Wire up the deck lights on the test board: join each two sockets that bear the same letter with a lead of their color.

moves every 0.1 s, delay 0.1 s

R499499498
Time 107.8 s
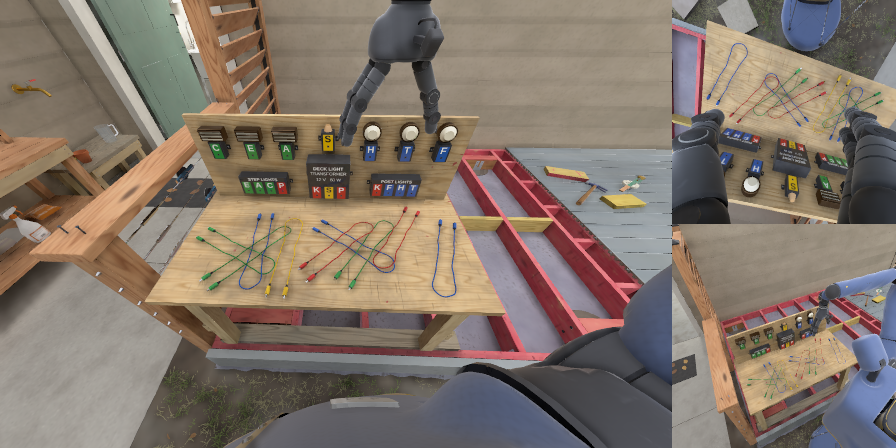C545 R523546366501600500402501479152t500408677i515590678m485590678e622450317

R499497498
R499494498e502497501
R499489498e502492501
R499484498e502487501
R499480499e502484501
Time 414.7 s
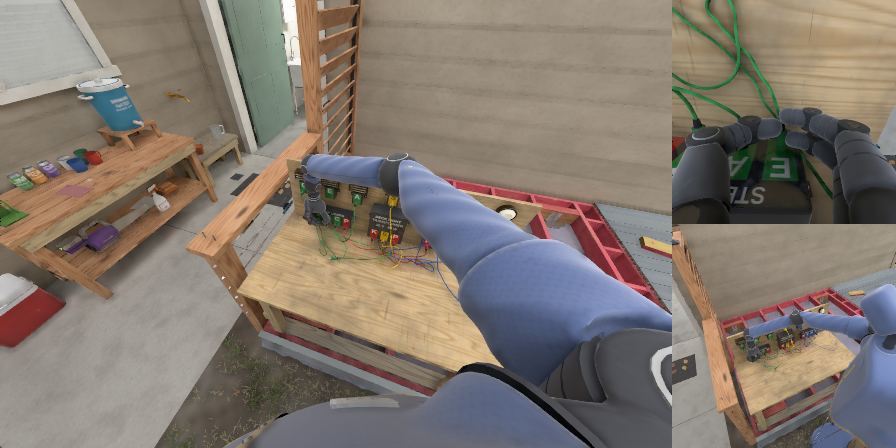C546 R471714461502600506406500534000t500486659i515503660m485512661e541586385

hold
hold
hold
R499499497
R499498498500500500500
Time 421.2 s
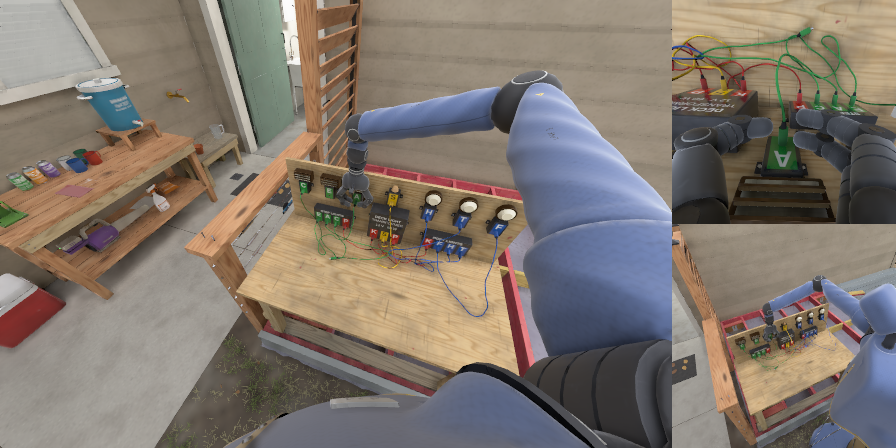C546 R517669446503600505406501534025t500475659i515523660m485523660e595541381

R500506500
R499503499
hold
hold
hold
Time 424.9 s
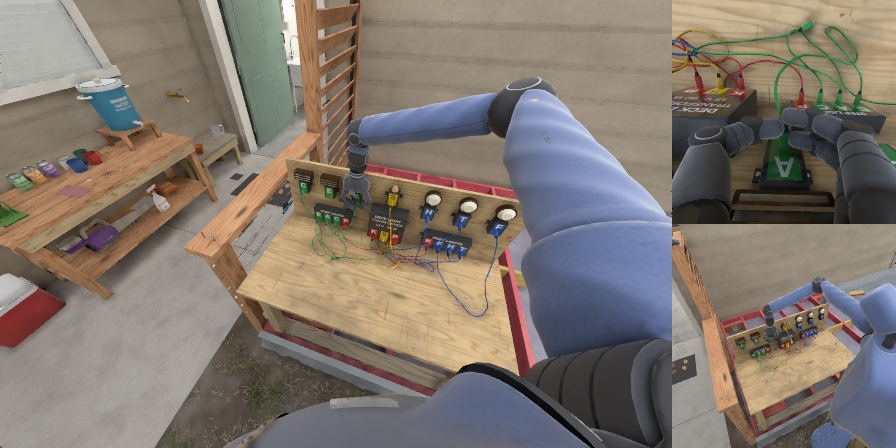C546 R518672447503600506406500534000t500489658i515506660m485516659e595543381

R497499492t500518488i500485490m500485492
R496498490
R496498489
R496498489
R496498489i500486491
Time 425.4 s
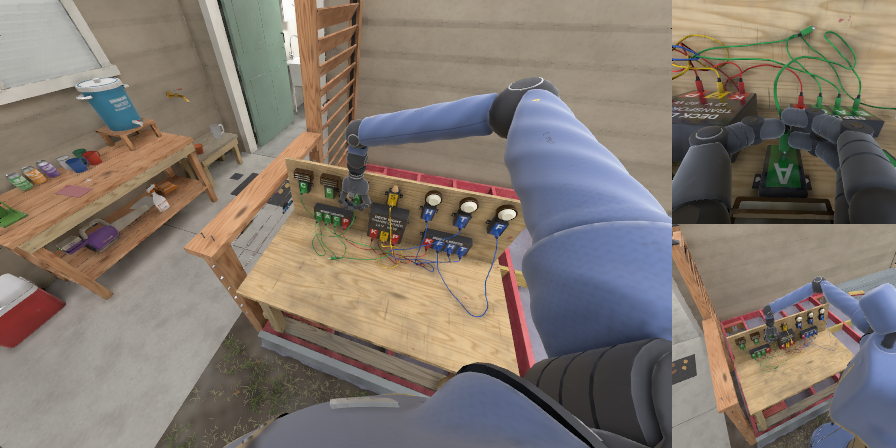C546 R516672443503600506406500534000t500490658i515506660m485516659e596543381

R495499488t500514491i500488493m500488494
R495500486t500511494i500491495m500491496e500500500
R495499486t500508495i500493496m500493497
R496498490t500508495
R498498495
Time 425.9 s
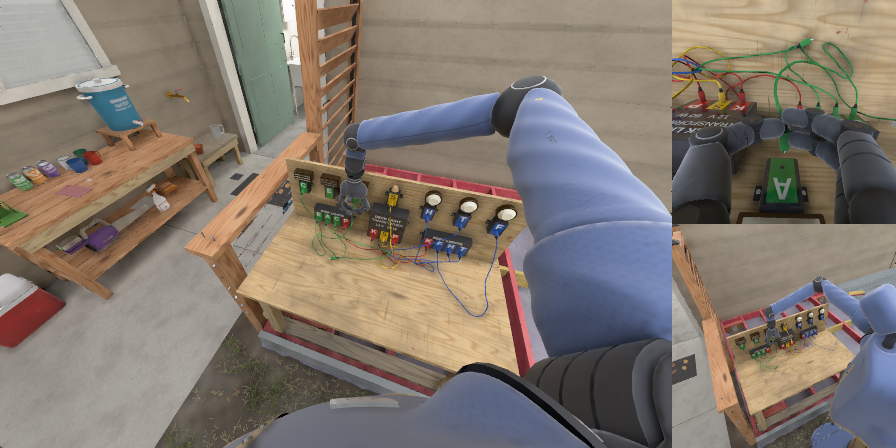C546 R514672438503600506406500534000t500489658i515506660m485516660e597542381

hold
hold
R494498500
R487498501
R476498504
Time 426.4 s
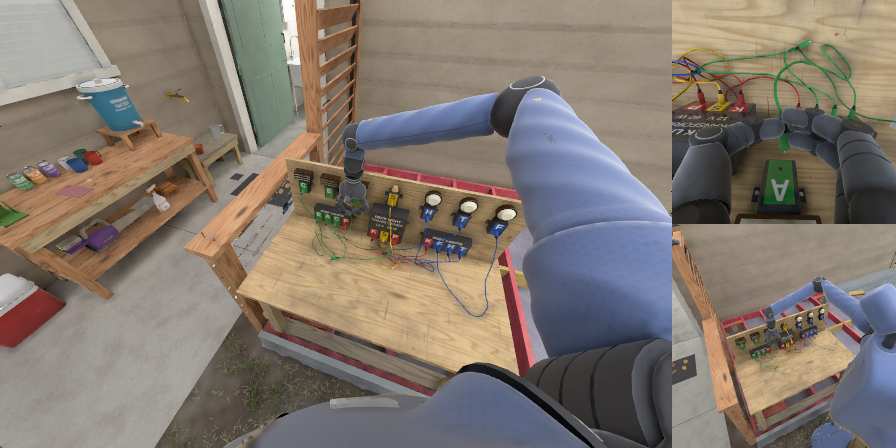C546 R512672438502600506406500534000t500489658i515506660m485516660e595542382

R466499508
R456499513501499500500e457505512
R450499516e450504512
R453498516t500509494i500492495m500491496
R462498513501500500500
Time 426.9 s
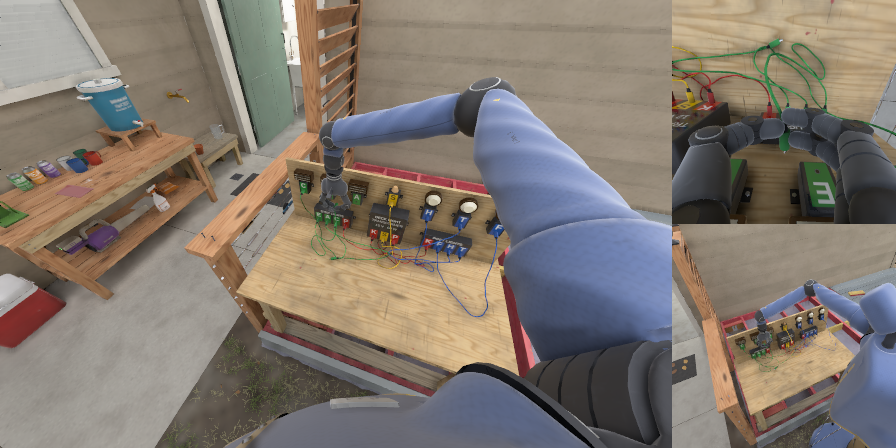C546 R489673446503600506406501533000t500489658i515506660m485516660e574544387

R475497510t500509495m500492497
R486497506i500493496
R493498502
hold
R499499498501500500500
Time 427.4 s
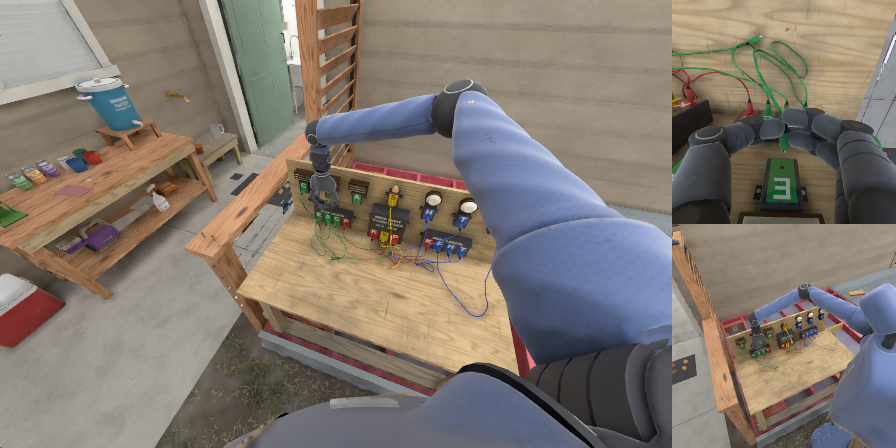C546 R483673449502600507406500533000t500489658i515506660m485516660e566545388

hold
hold
hold
R500498501500501500500
R501498503
R501498504500502500500
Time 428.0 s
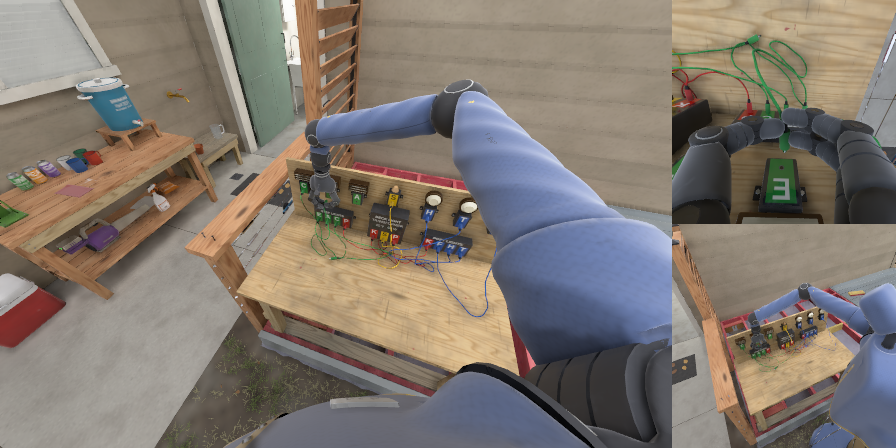C546 R483673450502600507406500534000t500489658i515506660m485516660e566545388

R501499504500502500500
R501499504499502500500
R501498503
R500498503500502500500
R500498503
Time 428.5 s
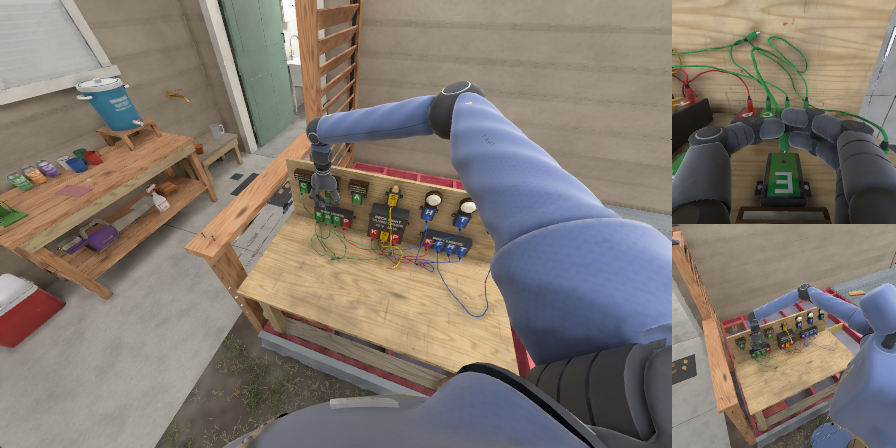C546 R484673452502600506407500537000t500489658i515506660m485516660e565546388

R501498504500501500500
R502498504
R501498503
R501498503
R501498503
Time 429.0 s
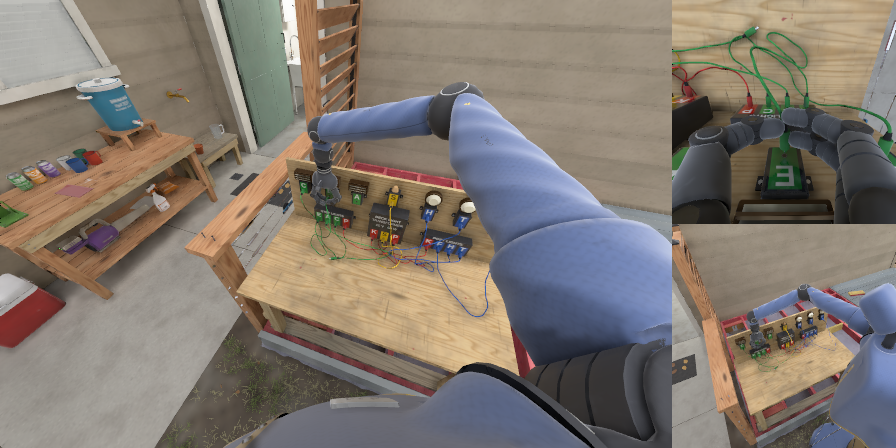C546 R485673455502600506408500538000t500489658i515506660m485516660e564546388

R501499503
R501498503
R501498504i500492495m500491496
R502498505t500511493i500490494m500490495
R502499506t500513491i500489493m500488494
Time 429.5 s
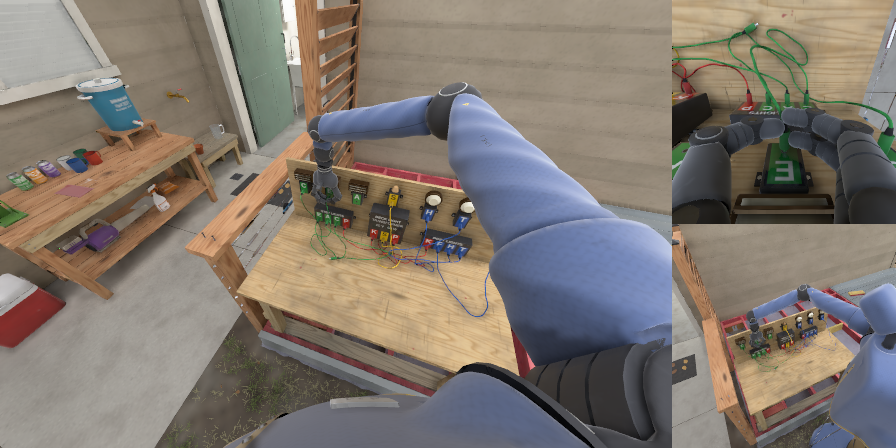C546 R486672457503600506408500538000t500489658i515506660m485516660e563547389

R502499507t500515490i500487492m500487493
R503498508t500517489i500486491m500486492
R503498509t500518487i500485490m500484491e495500501
R503499508e495500501
hold
